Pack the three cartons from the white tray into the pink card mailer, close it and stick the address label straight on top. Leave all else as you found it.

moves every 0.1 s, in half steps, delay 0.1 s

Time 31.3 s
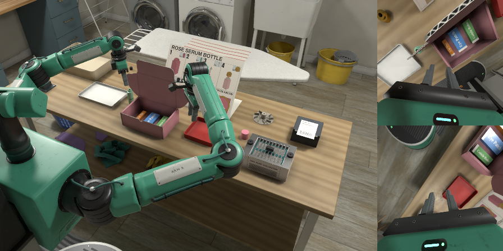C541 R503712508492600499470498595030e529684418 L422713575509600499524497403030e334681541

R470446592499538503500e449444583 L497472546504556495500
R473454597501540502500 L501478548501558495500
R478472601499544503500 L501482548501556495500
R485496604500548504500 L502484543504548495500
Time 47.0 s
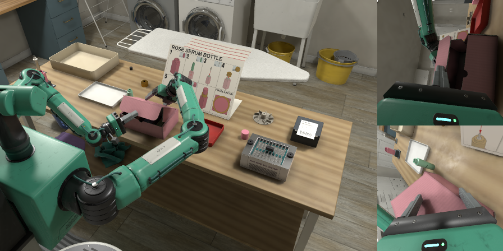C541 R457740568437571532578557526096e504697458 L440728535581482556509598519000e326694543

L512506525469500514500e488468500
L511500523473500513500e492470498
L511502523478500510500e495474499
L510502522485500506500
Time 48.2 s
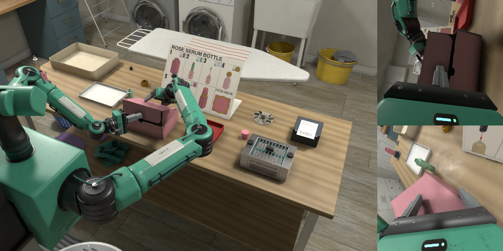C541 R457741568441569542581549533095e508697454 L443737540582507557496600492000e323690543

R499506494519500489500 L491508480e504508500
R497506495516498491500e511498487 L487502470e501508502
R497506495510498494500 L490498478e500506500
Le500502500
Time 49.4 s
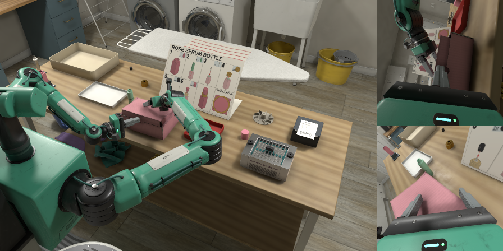C541 R456743566451560564586523545095e515697445 L441738535582508557496600492000e324692543

R498508497532500483500
R498508497524500486500
R498504497514500492500
hold
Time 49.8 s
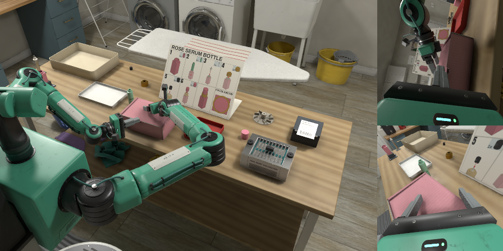C541 R456743566457550575588505548095e518696442 L441738535582507557496600492000e324692543

R499506498501500497500
hold
hold
R503470494 L464466505484494509500
R510436482498502501465 L425436511471490517500e417410489
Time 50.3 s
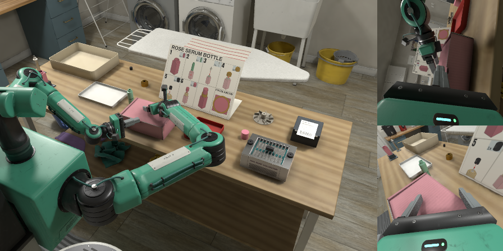C541 R456743566456549576588505548095e518696441 L441738535582508557496600492000e324692543

R531422450496514516500 L407420511466488520500e398386476
R554442415489524532500 L409424514465488523500e399390462
R569456397485528541500 L412434531463486524500e396398450
R571464396486528543500 L415450552463486524500e397412442
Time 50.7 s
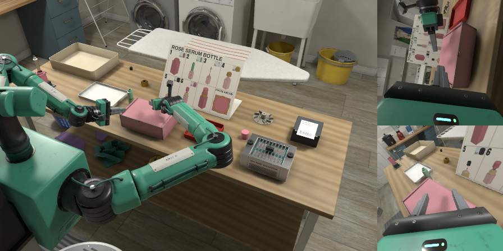C541 R463731556458547578591517538060e524688429 L423724539574533559484593468000e304671538

R569464397486528543500e537492378 L422468576466488520500e412436445
R569462397486528543500 L430484594469490518500e433470461
R573462399486530543500 L435496603471490517500e451506480
R579466402484530544500 L441504604472490516500e465520492
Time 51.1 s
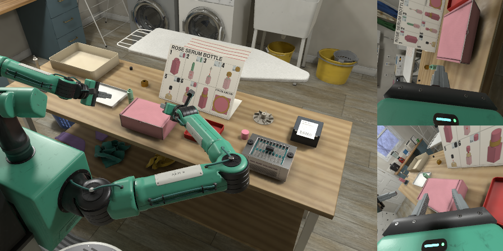C541 R479723534461542582586549515060e533686402 L406716554562558553475579444000e284657527

R593470418483530547500 L441508604472490516500e485512497
R608474439483530547500 L442504603475490517500
R621482469486530543500 L444504602475490517500
R628490492487528540500 L443506601474490515500
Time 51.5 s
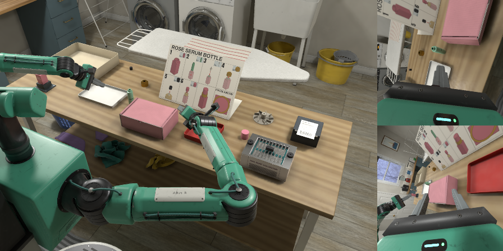C541 R499716516467540585565576490060e534689378 L393717577550574544471562427000e279660525

R629494510487526538500 L446504597474492515500
R629496519487526538500 L449502588478492513500e537506520
R629498522489524537500 L462500562484494509500
R628498520488524535500 L477498536492496507500
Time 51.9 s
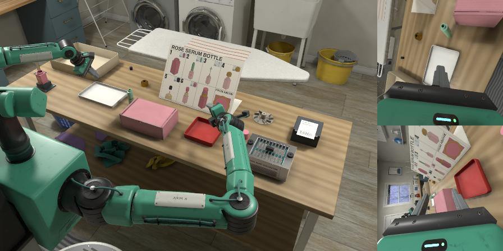C541 R527715517473540588536589471060e534692376 L382719598539587531470544415000e284662529

R629498519488526535500 L489500516496498505500
R629498522488526535500 L495498503
R624498522490524534500e498496568
R613498519490522531500e497490578
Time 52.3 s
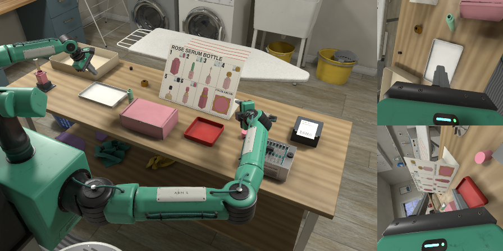C541 R556715522478541589505591459060e535693386 L379719603536589527470539413000e287663530

R585498515493518523500e496492568
R552496509494512513500e494502545
R523496503e496504525
Re497502511
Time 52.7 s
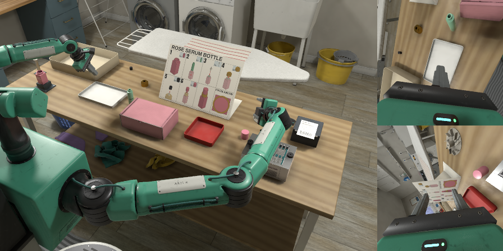C541 R575715525481542589483587455060e534692398 L379719603536589528470539413000e286663530

R499498498500502500500
R497498499
hold
hold
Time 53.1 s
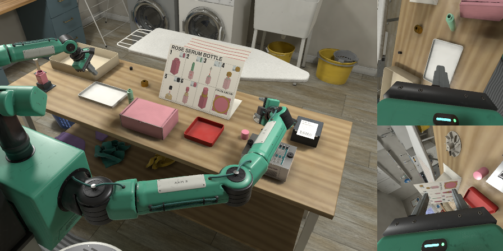C541 R576715526482542589481587455060e534692399 L379719603536589528470539413000e286662530

B500494500
B500482501
B500469502
B500459503
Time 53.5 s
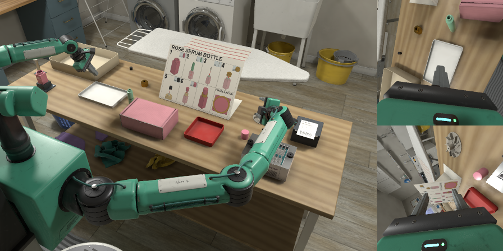C541 R577715525482543589482587454060e537692397 L380719602536589527471539413000e289662529

B499450503
B499443504
B499438504
B500436504
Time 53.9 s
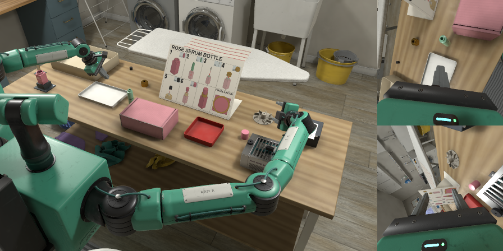C541 R596715517481543589482587454060e555692389 L398719592536589528471539413000e306662518

B500436504
B500440504
B499445504
B499454503
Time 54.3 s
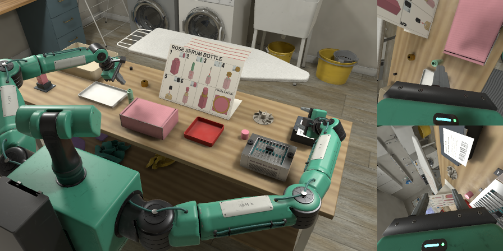C541 R619716507480542588482587454060e580692379 L420719580535589529472539412000e329662505

B499463502
B500474501
B500487501
hold
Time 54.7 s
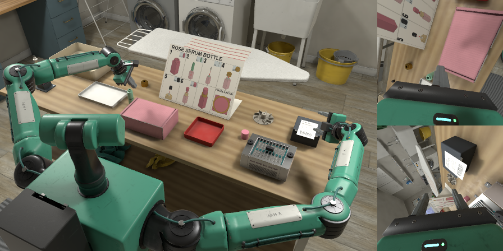C541 R633716501479542588483587454060e595692373 L434719572535589529473539412000e343662497

hold
hold
hold
hold
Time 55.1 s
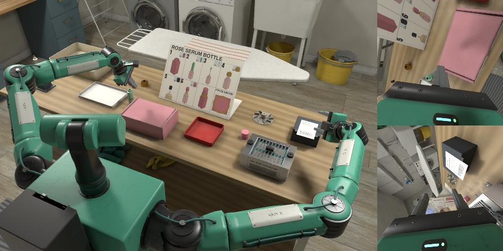C541 R633715501479543588483587454060e595692373 L433719573535589529473539412000e344662496

hold
hold
R497502499 L497502499
R499532498 L499522498
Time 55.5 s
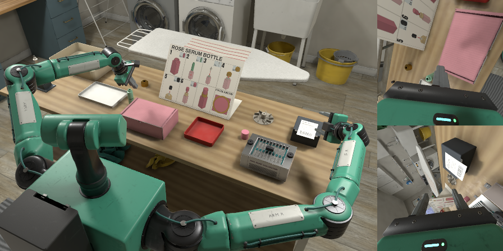C541 R634715501479543588483587454060e595692373 L434719572535589529473539412000e344662496

R502562499 L501544497
R503568501 L501542497
R500554500 L500524500
R499536498 L499508498
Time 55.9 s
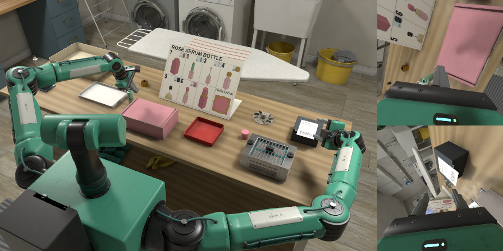C541 R634726501479543588483587454060e595697374 L434726572535589529473539412000e344665497

R501520497 L498500497
R499508498
hold
hold
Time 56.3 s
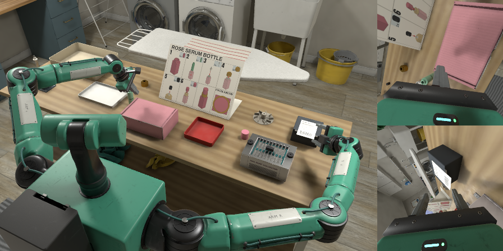C541 R634732501479542588483587454060e595700374 L434727572535589529473539412000e344666498

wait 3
R496496498
hold
hold
R499496498
hold
R497500502
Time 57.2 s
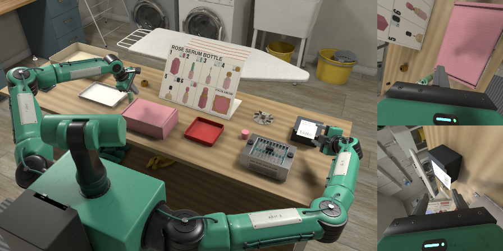C541 R634732501479543588483587454060e595699374 L434727572535589529473539412000e344666498

R491518519497500499500
R486536539495500499500
R482538545
R487528540497500499500
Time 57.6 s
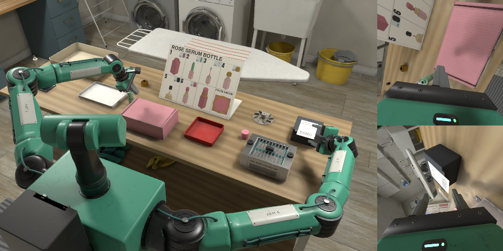C541 R632738507479545587484586452060e594701379 L434727572535589529473539412000e344666498

R489516529
R492508518500500500460
R495502508500500500460
R498498501500500500460
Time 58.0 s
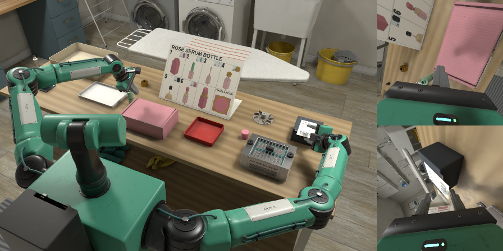C541 R631742513479545587483586451039e592703387 L434727572535589529473539412000e344666498

R497496499500500500471
hold
hold
R497492499
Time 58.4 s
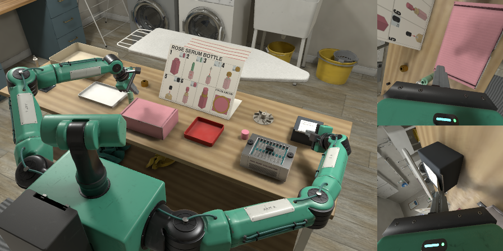C541 R631741513479546587483586451000e592703387 L434727572535589529473539412000e344666498

R496456493
R493418488
R486402488
R473406490502500499500
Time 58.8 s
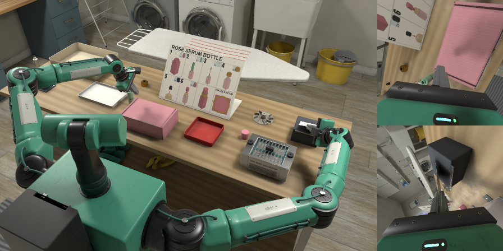C541 R630730512479545587483586451000e593699385 L434727572535589529473539412000e344666498

R443424501510500494500e509466467
R411444510522498490500
R389466516526498489500
R380484522528498488500
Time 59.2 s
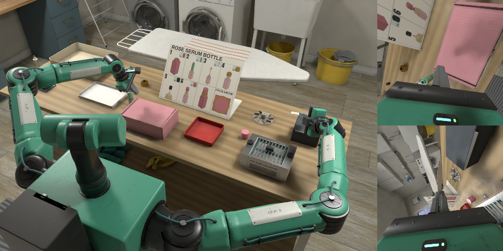C541 R616716513481537591488591460000e595692376 L434727572535589529473539412000e344666498

R375492525528498488500
R376492522528500488500
R376492522528500488500
R376492522526498489500
